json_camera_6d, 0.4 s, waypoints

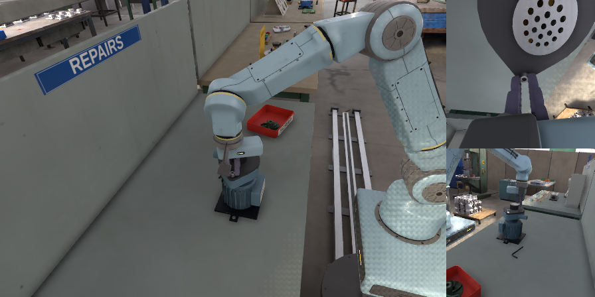R 18 56 688, 6 80 60, 99 -11 5, 11. Camera 648, -6 -79 -61
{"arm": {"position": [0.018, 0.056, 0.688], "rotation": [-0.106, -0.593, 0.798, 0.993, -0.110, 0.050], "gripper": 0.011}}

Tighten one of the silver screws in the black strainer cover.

{"arm": {"position": [0.018, 0.054, 0.693], "rotation": [0.692, -0.463, 0.554, 0.720, 0.385, -0.578], "gripper": 0.008}}
